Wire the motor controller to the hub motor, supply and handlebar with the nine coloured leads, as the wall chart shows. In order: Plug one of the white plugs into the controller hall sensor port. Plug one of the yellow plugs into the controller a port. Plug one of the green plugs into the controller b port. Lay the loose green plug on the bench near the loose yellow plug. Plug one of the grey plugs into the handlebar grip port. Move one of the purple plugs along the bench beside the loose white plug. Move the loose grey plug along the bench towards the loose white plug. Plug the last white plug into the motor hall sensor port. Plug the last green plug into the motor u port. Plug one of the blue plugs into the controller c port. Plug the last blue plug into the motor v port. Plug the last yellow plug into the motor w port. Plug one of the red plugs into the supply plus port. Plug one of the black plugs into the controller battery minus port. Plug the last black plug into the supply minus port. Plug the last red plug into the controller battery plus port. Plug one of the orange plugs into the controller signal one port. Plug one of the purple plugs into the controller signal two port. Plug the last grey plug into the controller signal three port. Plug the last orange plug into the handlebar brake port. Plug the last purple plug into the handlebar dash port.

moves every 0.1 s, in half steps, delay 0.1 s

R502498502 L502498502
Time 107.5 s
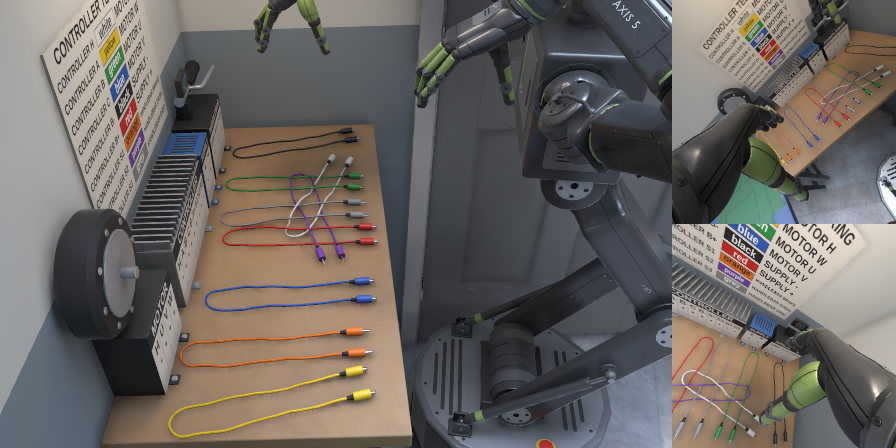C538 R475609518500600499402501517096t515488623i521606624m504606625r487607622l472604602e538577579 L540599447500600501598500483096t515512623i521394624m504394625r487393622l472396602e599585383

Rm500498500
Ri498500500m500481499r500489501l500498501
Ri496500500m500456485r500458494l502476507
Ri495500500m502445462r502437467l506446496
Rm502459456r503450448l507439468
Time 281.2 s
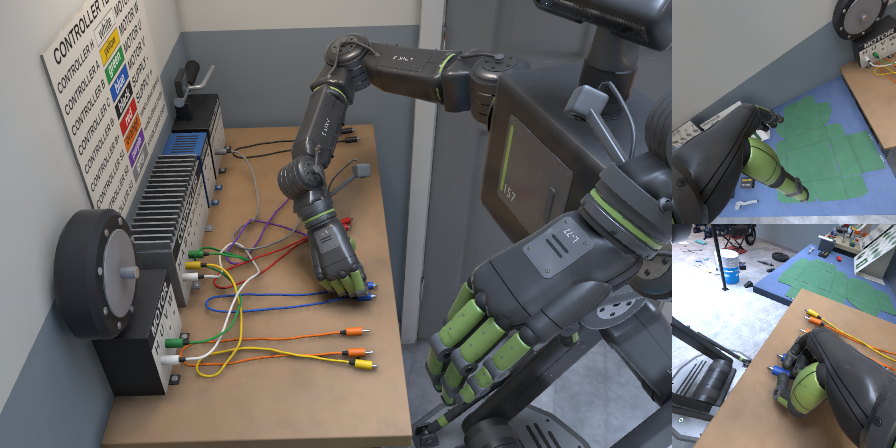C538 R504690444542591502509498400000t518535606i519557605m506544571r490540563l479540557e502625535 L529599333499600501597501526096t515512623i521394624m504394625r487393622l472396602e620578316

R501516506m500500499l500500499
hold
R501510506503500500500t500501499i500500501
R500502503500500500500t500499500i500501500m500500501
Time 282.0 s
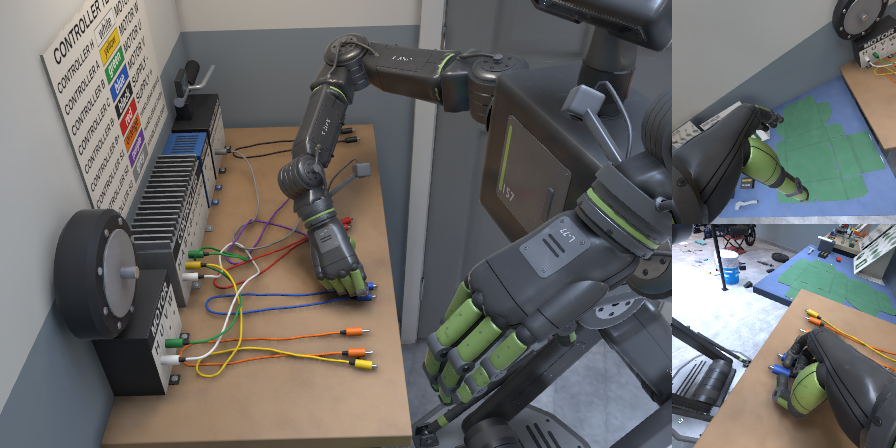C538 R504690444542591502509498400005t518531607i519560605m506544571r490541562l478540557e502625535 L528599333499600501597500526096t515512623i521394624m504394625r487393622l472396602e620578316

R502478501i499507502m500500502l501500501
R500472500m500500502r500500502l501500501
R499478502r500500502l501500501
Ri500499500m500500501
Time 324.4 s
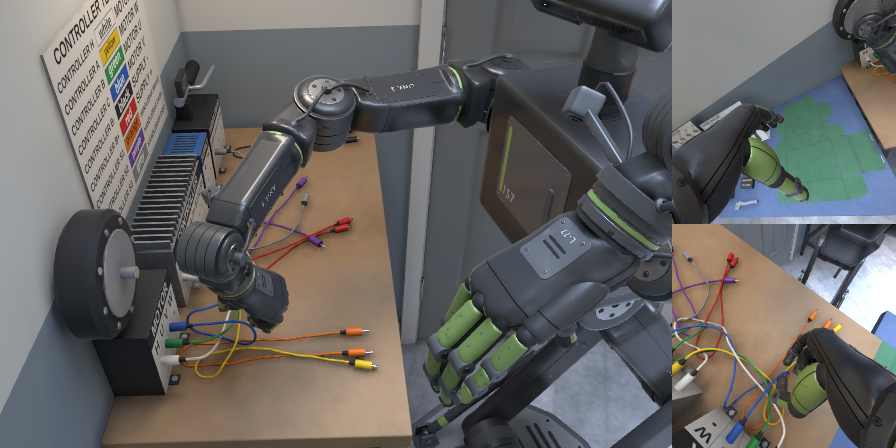C538 R460670411462588531593534518007t518531606i518563608m506543574r490540566l479539560e490610453 L529599333499600501597500526096t515512623i521394624m504394625r487393622l472396602e620577316

R535498493503568490500
R535498493501568488500
R532498493498568489500
R535498493497568490500
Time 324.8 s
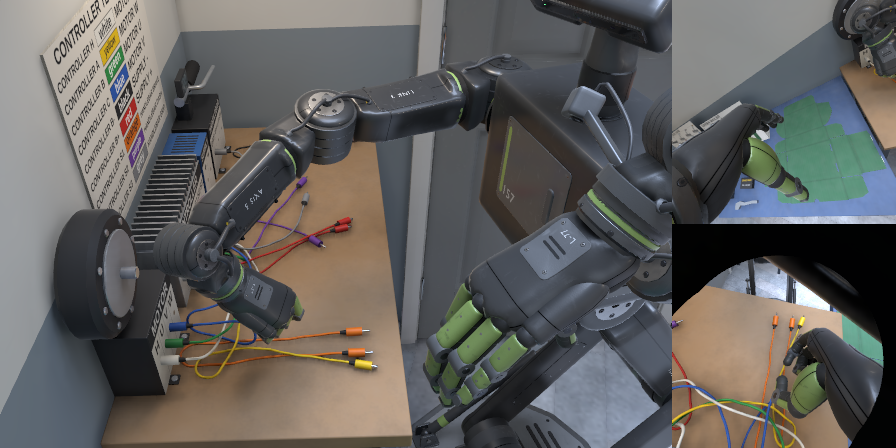C538 R468670409490589544592525470007t518531606i518563608m506543574r490540566l479539560e489614453 L529599333499600501597500526096t515512623i521394624m504394625r487393622l472396602e620577316

R535498493495568489500
R536498494495568489500
R538498495493568490500
R538498495491568491500
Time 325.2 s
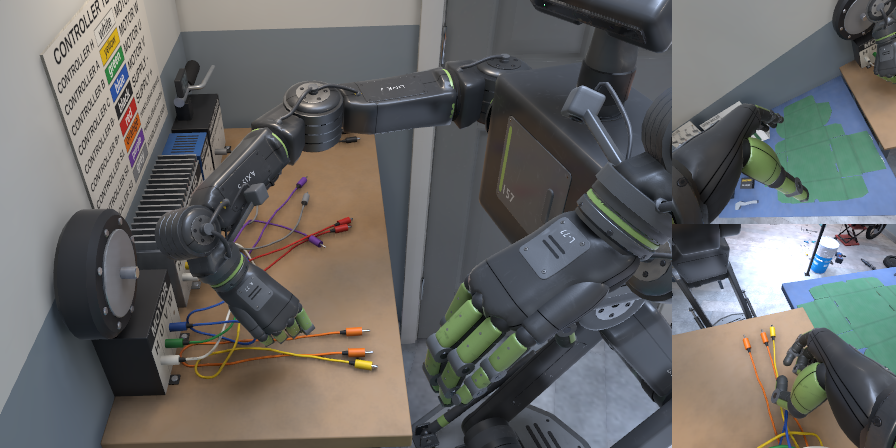C538 R477670407518590539567518428007t518531606i518563608m506543574r490540566l479539560e485615468 L528599333499600501597500526096t515512623i521394624m504394625r487393622l472396602e620577316

R541500495490570493500
R543502494489570492500
R546506494487568494500
R546510494488566496500
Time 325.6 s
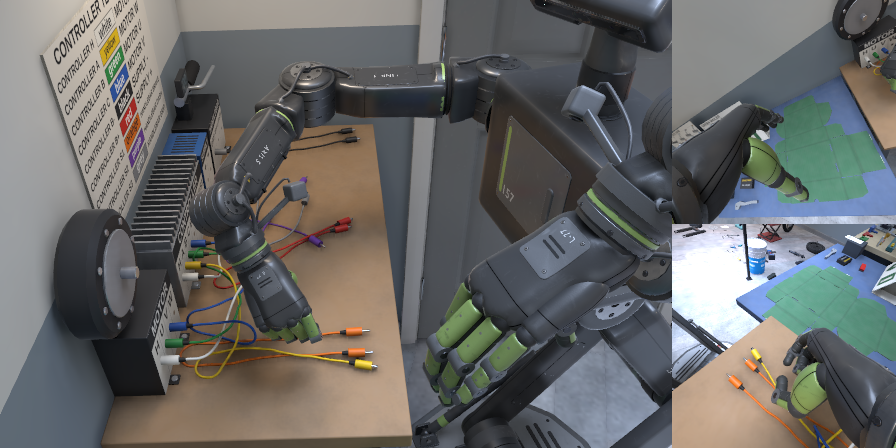C538 R486670404538591518523509403007t518531606i518563608m506543574r490540566l479539560e483616489 L529599333499600501597500526096t515512623i521394624m504394625r487393622l472396602e620578316

R540512496490554497500
R531514498491540499500
R530516496493534500500e506452519
R527522497494530501500e507418497
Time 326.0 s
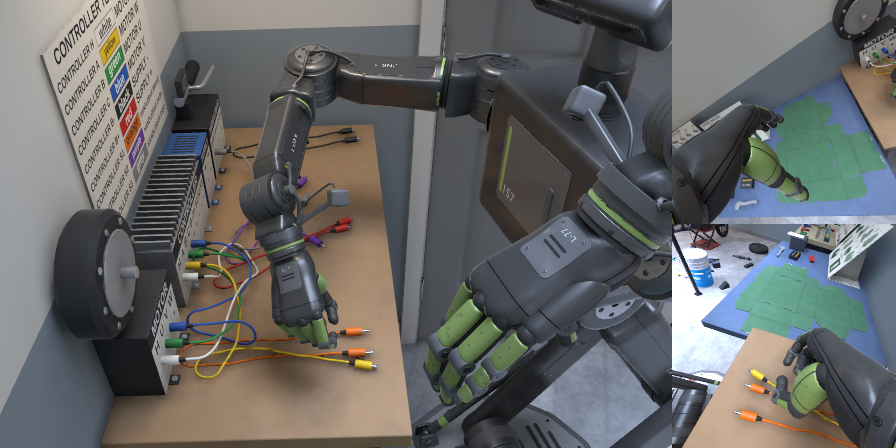C538 R493674402542591498490503401007t518531606i518563608m506543574r490540566l479539560e484611499 L528599333499600501597500526096t515512623i521394624m504394625r487393622l472396602e620578316

R517530500496524499500e507426480
R512534501497516500500e504458481
R505520503499508502500e501486488
Re500496500
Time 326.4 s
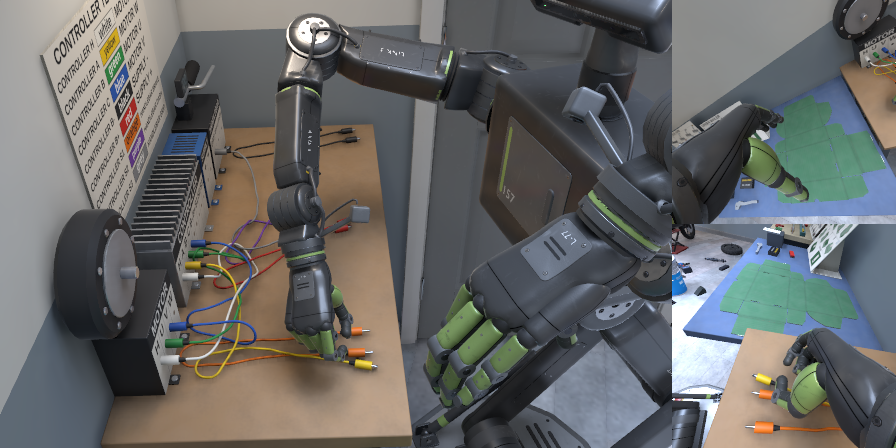C538 R496680401541591491477501403007t518531606i518563608m506543574r490540566l479539560e485601496 L529599333499600501597500526096t515512623i521394624m504394625r487393622l472396602e620578316

hold
hold
R516510499t500499500i500501500
R528524495
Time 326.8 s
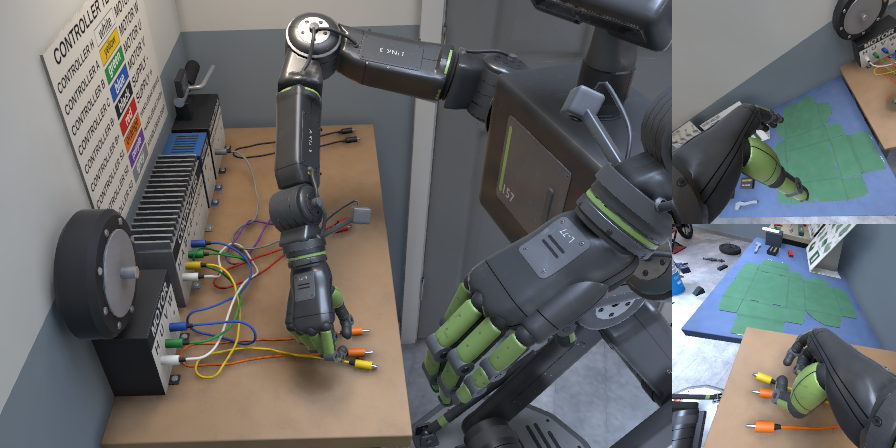C538 R497681401541591491477501403007t518531606i518563608m506543574r490540566l479539560e485600495 L528599333499600501597500526096t515512623i521394624m504394625r487393622l472396602e620578316

R532530496
R530528496
R520524499
R507520500e498506486
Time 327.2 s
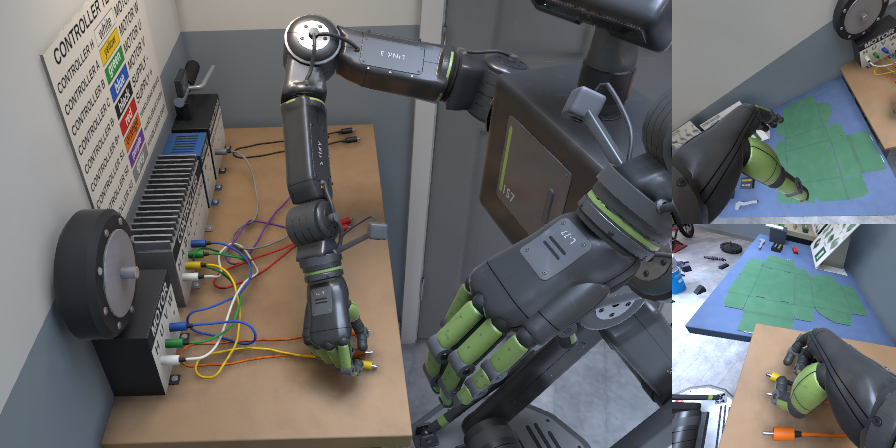C538 R503687400541591491477501403008t518530606i518564608m506543574r490540566l479539560e485600489 L529599333499600501597500526096t515512623i521394624m504394625r487393622l472396602e620578316

R502514501e498508489
R500510500e499504487
R499508494e499506484
R498506486e498506482
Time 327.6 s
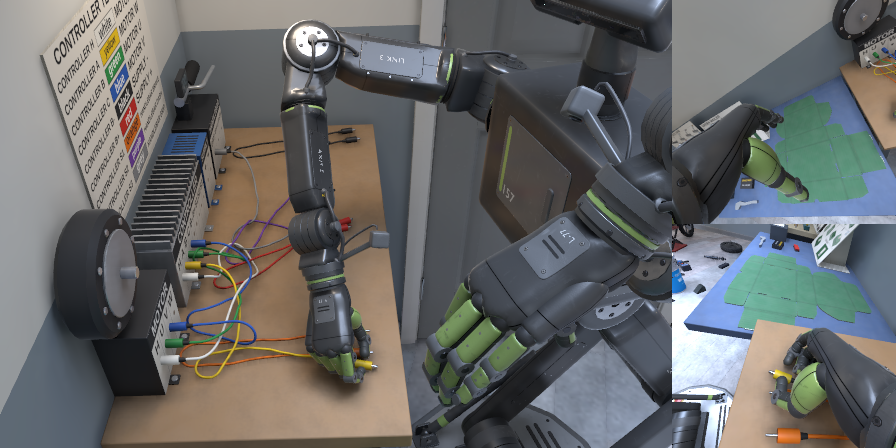C538 R503690399541591491477501403008t518530606i518564608m506543574r490540566l479539560e485601487 L529599333499600501597500526096t515512623i521394624m504394625r487393622l472396602e620578316

R497506480e499506474
R497508480e499506477
R496510482t498500500e498510482
R496510485498498499500t497500501e498512482
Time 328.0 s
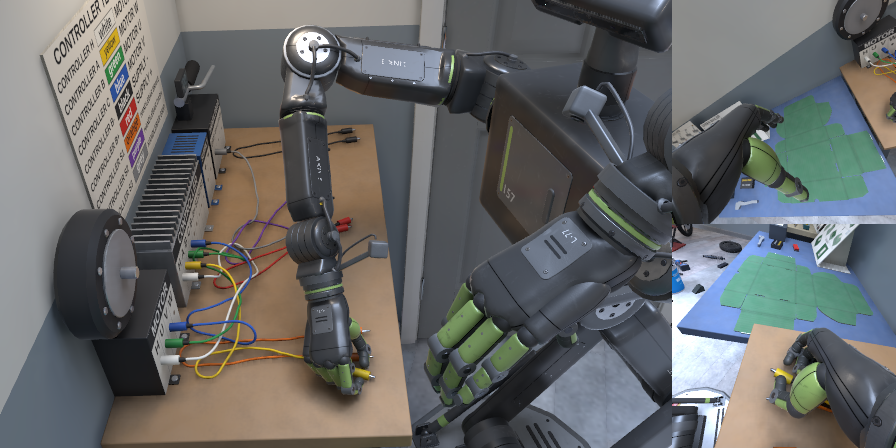C538 R502691394541591492477501403008t520530606i518564608m506543574r490540566l479539560e484601482 L529599333499600501597500526096t515512623i521394624m504394625r487393622l472396602e620578316

R496508492t496500501e498512489
R497508500t495500500
Rt494500500
hold
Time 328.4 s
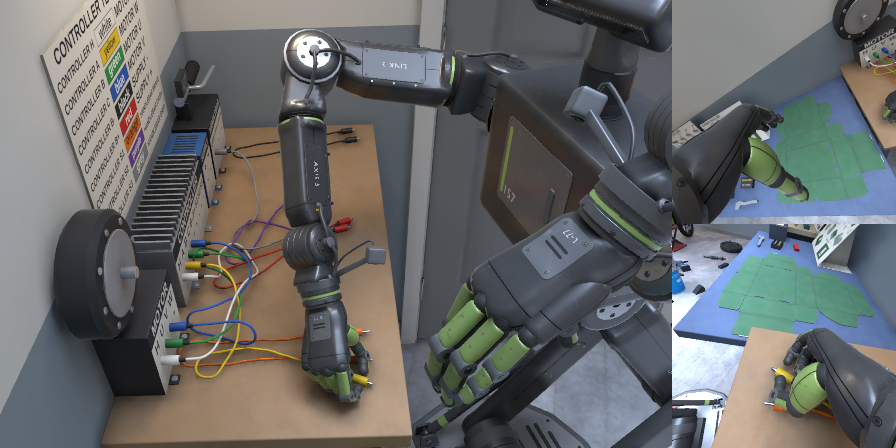C538 R501691392542590492478501402008t520531606i518564608m506543574r490540566l479539560e484601480 L529599333499600501597500526096t515512623i521394624m504394625r487393622l472396602e620577316

Rt493500500
Rt495504500i500496500
R500510507t497505500i500495500
R499512509t498504500i500495500
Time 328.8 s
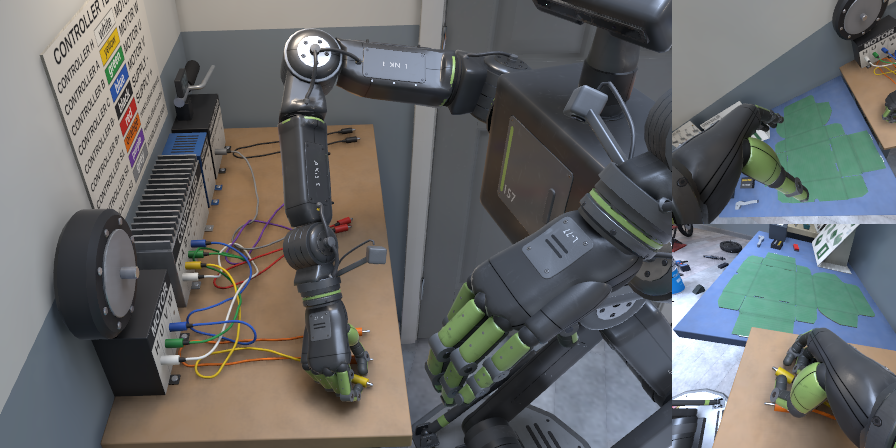C538 R501691392542591492478501403002t519535606i518561608m506543574r490540566l479539560e484601480 L529599333499600501597500526096t515512623i521394624m504394625r487393622l472396602e620577316

Rt498500501
Rt500500499i501496498l500500499
R502502504t501506496i502493496m500500497r500500497l500500497e501496496
Rt501510494i502489494e501494491
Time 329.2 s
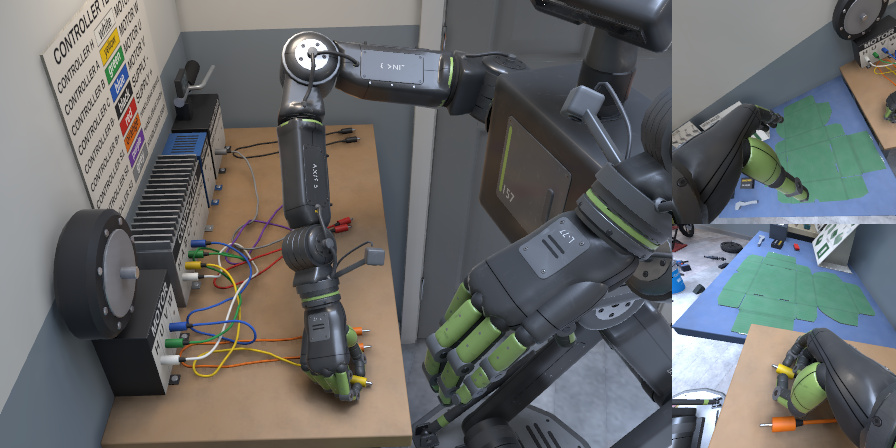C538 R501692393542590491478501402001t518535606i519559607m507543573r490540565l478539558e484602481 L528599333499600501597500526096t515512623i521394624m504394625r487393622l472396602e620577316

Ri501491495m500500497r500500497l501501497
Rt501508497i501492497m500500497r500500497l501501498
Rm500500497l501501498
Rt501509496i502490496m500500497r500500497l500500498
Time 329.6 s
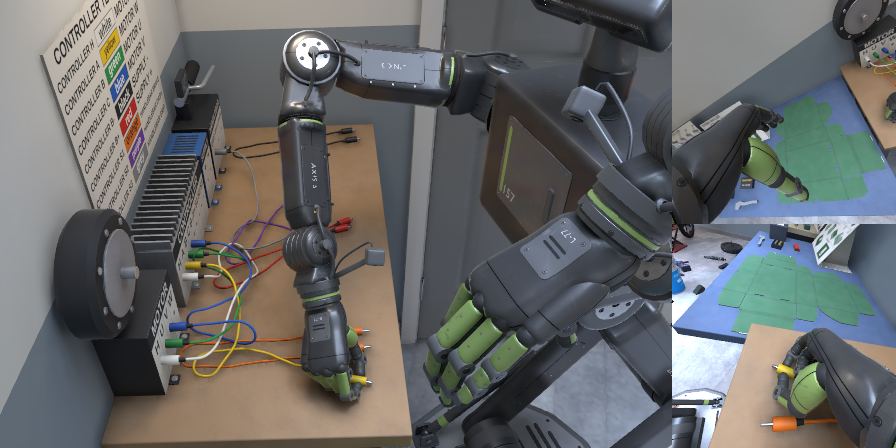C538 R501692393542591491478500402000t518535605i518559607m507543569r490540561l479541555e484602480 L529599333499600501597500526096t515512623i521394624m504394625r487393622l472396602e620577316

R503498502t501512493i502488493m500500497l500500498
R502480504t502518489i503483489m500500497r500501497l500500498
R500458503500496500500m500500497l500501498
R493442503503478500500t502514493i503486493r500501498l500501498
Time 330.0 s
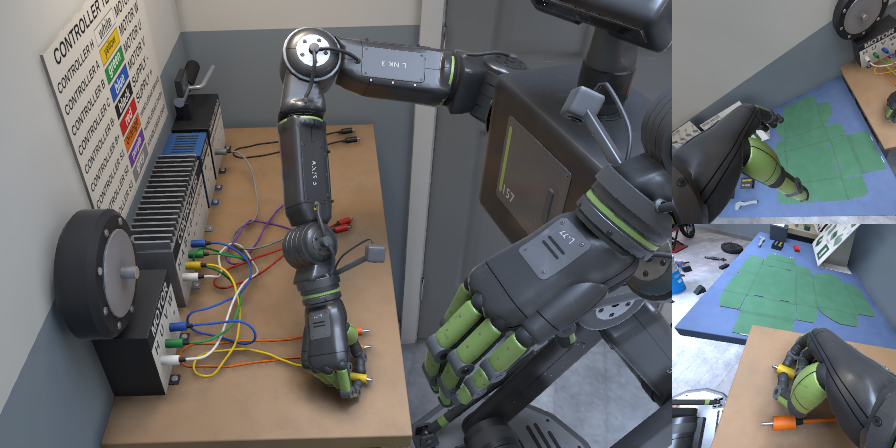C538 R501688393542591492479501402000t518536605i519558607m507543565r490541558l478541553e485599481 L528599333499600501597500526096t515512623i521394624m504394625r487393622l472396602e620577316

R489436505508458499500t501509496i501490496m500501498r500501498l500501498e500502507
R479440509510444500500t502511495i502489495e497516490
R472452512510436500500t502513493i503487493m500501499r500501499
R468462514510434500500t502516491i503485491m500501499r500502499
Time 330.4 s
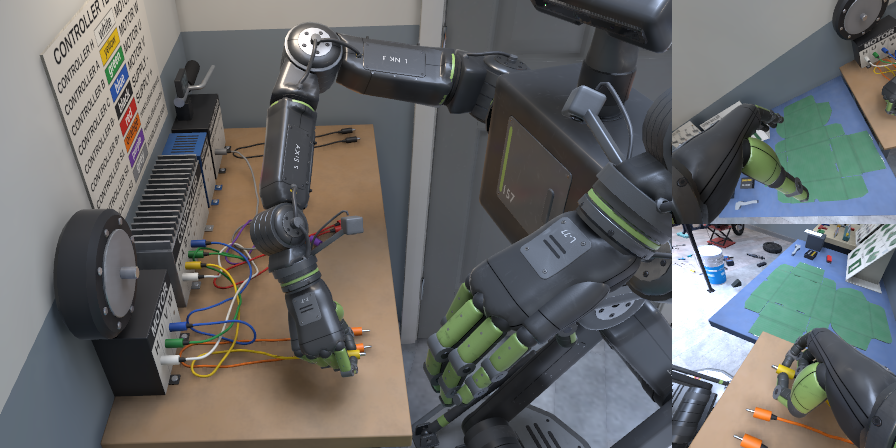C538 R497676396541590514517507402001t518536606i518558608m507544563r490541556l478542551e485600479 L529599333499600501597500526096t515512623i521394624m504394625r487393622l472396602e620578316

R466472517512434501500t502517489i503484489
R466480517510434503500t503519488i504482488
R466486517509436504500t503520487i504481487
R464492519510434507500
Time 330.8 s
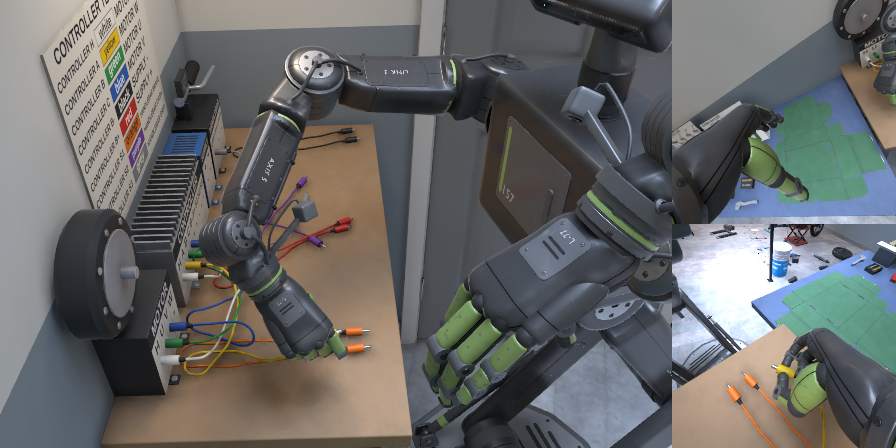C538 R488672400526589537561514422001t518536606i519558608m507545562r490543555l478542551e486605465 L529599333499600501597500526096t515512623i521394624m504394625r487393622l472396602e620578316

R466494517509434509500e520526423
R467496518509434509500e520534433
R469500520507434510500e518538447
R469500520506434512500e516536457
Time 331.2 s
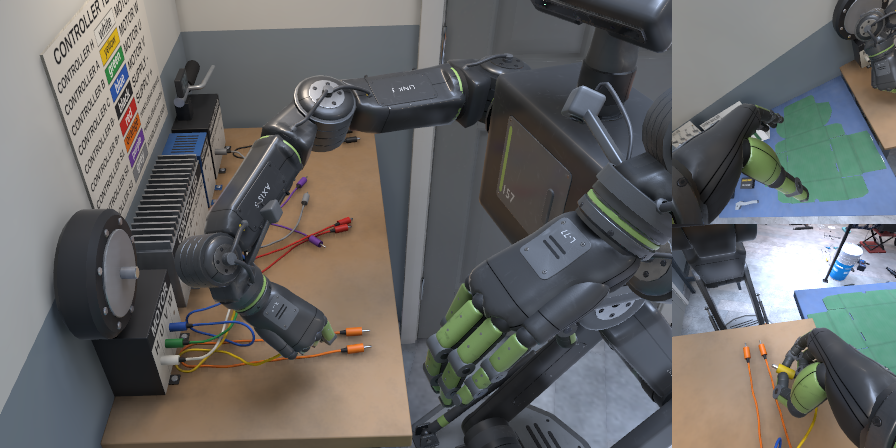C538 R480672404499588548589522460001t518536606i518558608m507545562r490543555l478542551e490611452 L529599333499600501597500526096t515512623i521394624m504394625r487393622l472396602e620577316

R469500520505434511500e515522472
R469498520504434512500e509512484
R469498520501434513500e501502496
R468498521501434513500e496492509
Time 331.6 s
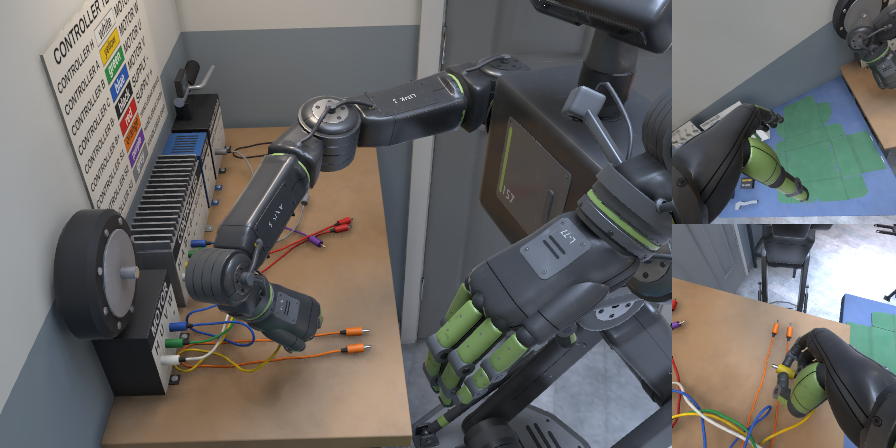C538 R472672408470586542595530507001t518536606i518558608m507545562r490543555l478542551e491614449 L529599333499600501597500526096t515512623i521394624m504394625r487393622l472396602e620578316

R467498523499436512500t502517490i503484490e489494522
R468498521497436510500t502512493i503488493e486498534
R467500523496436509500t502509495i502491495e485482538
R465502525494436508500e485472546
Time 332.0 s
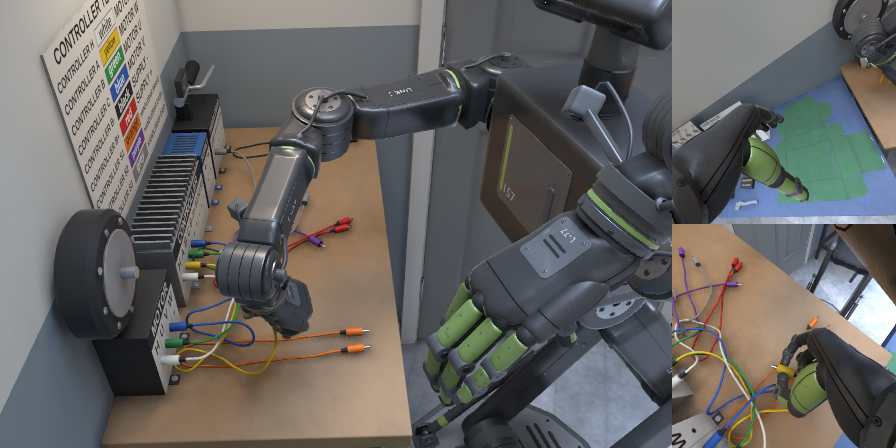C538 R463672411447583520578538549001t518535606i524557608m507545562r490543555l478542551e488612456 L528599333499600501597500526096t515512623i521394624m504394625r487393622l472396602e620577316

R464500523494436508500t502512494i496489493
R462502522491436509500t503514492i500487492
R459506523491436506500i502488493
R454510524490436503500t502510495i502491495
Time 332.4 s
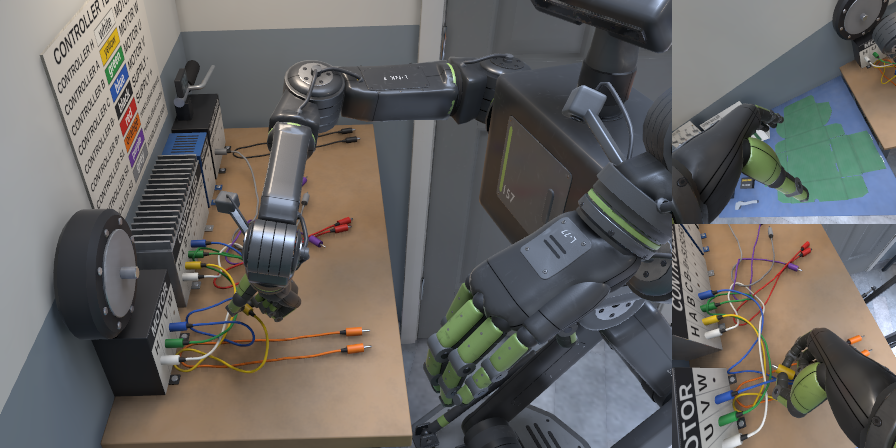C538 R454673414440579487544546577001t519535606i519558608m507545562r490543555l478542551e485607470 L529599333499600501597500526096t515512623i521394624m504394625r487393622l472396602e620577316

R451512521489436505500t502513493i502489493e489510578
R450516519489440505500t501512494e492516573
R451522517492444501500t501510495i501490495e496516564
R455524512493460500500i500490494e498516540
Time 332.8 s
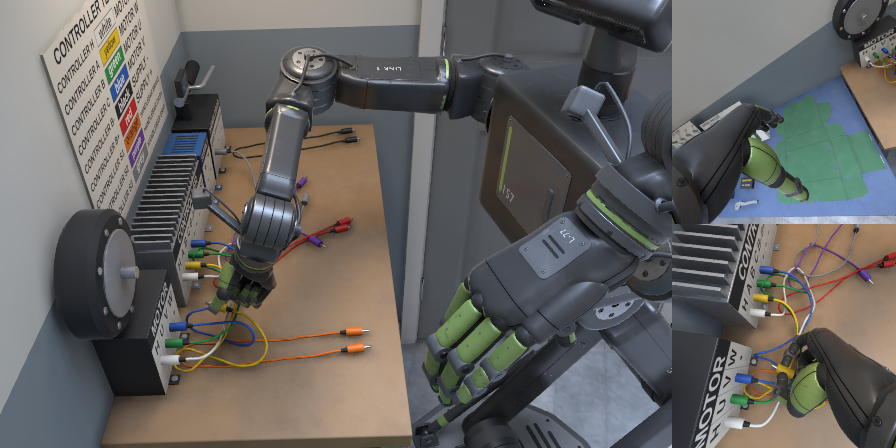C538 R443677417452576456505552585001t519535606i520558608m507545562r490543555l478542551e483610485 L528599333499600501597500526096t515512623i521394624m504394625r487393622l472396602e620578316

R461524507496478499500t502513493i501488493
R478516504497490500500i501489493
Rt500510495i499490494
R500498503t500510495
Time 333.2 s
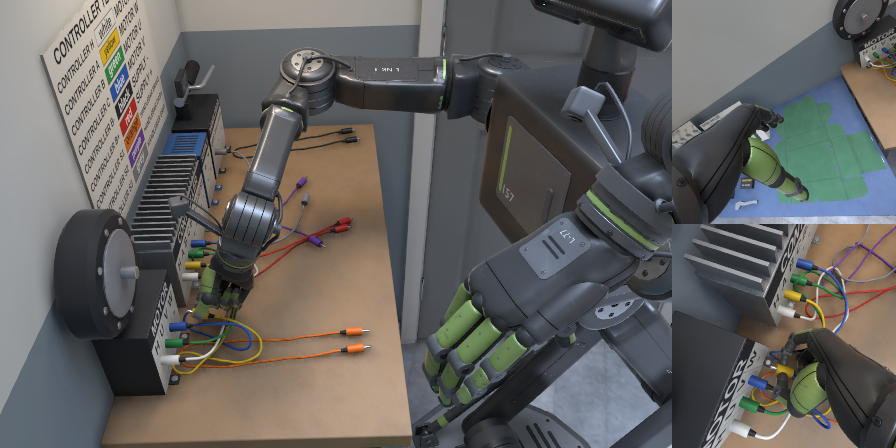C538 R438680417457575450496554584001t519535606i519558608m507545562r490543555l478542551e483612488 L528599333499600501597500526096t515512623i521394624m504394625r487393622l472396602e620578316

Ri501490495
R500498503500500500500
R497498505500494493500
R491498506502488484500
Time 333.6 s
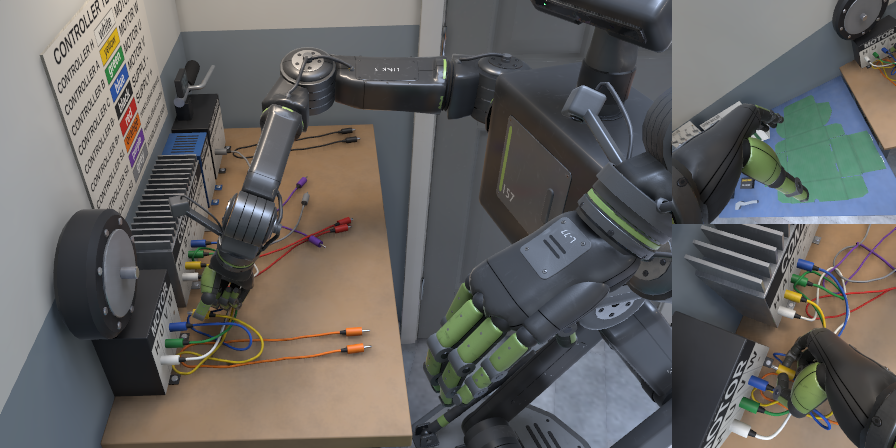C538 R438680418459576449496554584001t518535606i518558608m507545562r490543555l478542551e483612488 L529599333499600501597500526096t515512623i521394624m504394625r487393622l472396602e620578316

R487496505501486481500
R488496504501492488500
R490498503
R492498504
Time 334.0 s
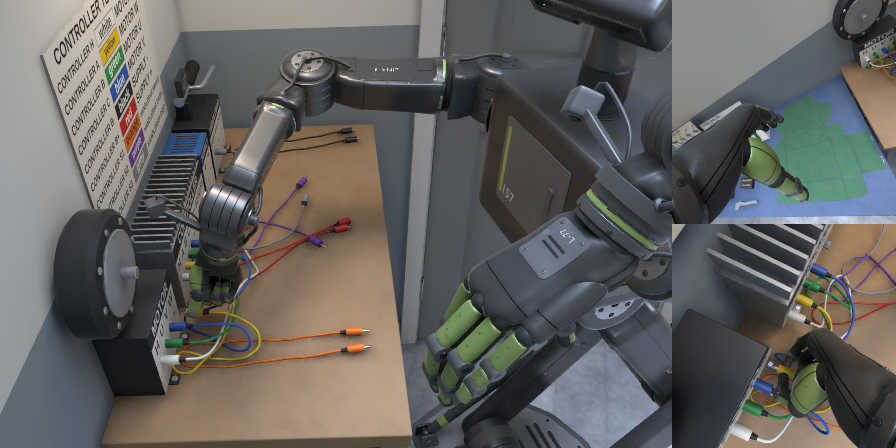C538 R435680418469579448495554584001t518535606i518558608m507545562r490543555l478542551e483612488 L528599333499600501597500526096t515512623i521394624m504394625r487393622l472396602e620578316

R490498503
R492498501
R494498501498500499500
R495498504
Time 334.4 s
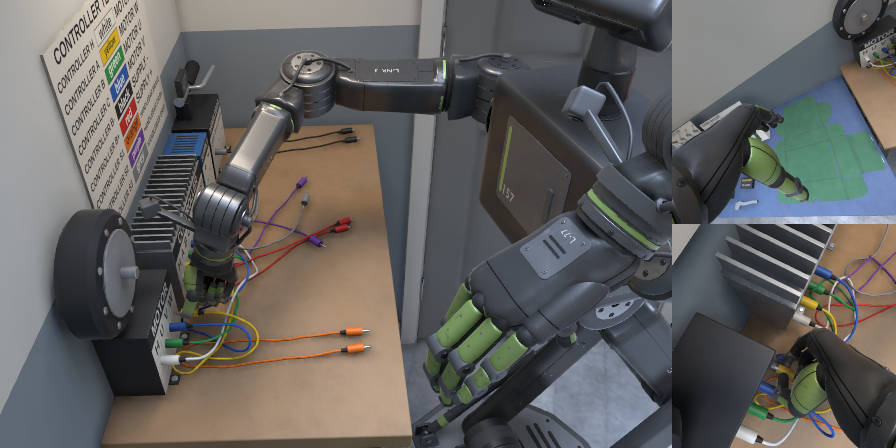C538 R433680418469579447496554584001t518535606i518558608m507545562r490543555l478542551e483613487 L529599333499600501597500526096t515512623i521394624m504394625r487393622l472396602e620578316

R496498502500502500500
R498498503501502498500
R497498500501502498500
R497498500498502499500
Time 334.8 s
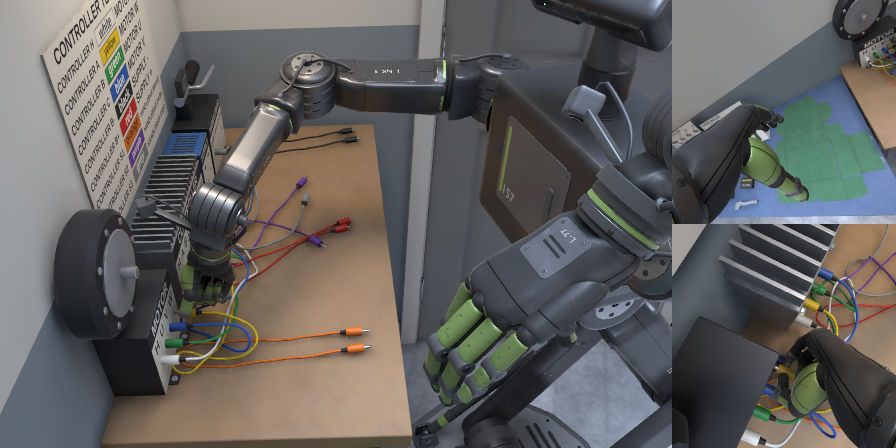C538 R432680418470580448497554584001t517535606i518558608m507545562r490543555l478542551e483613486 L529599333499600501597500526096t515512623i521394624m504394625r487393622l472396602e620578316

R497498500498502499500t502512494i503488493
R496498502t502514493i503486492
R494498501t502516491i501484490
Rt503518489i499482488
